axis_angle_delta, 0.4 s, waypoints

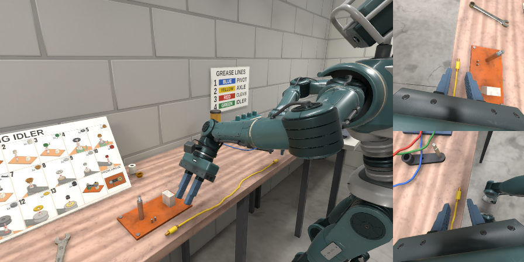R 320 74 73, 24 -44 -86, -88 -48 0, 38. L 274 615 95, -2 59 -81, 100 3 0, 30. Base. Camera -170 912 451, 75 -59 -29, -62 -78 -3

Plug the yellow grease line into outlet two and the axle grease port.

right position: 1.6 -2.6 -6.2; rotation: 0.17 0.52 -0.84 0.9
left position: -0.1 3.9 -8.0; rotation: 0.12 0.00 -0.99 2.6
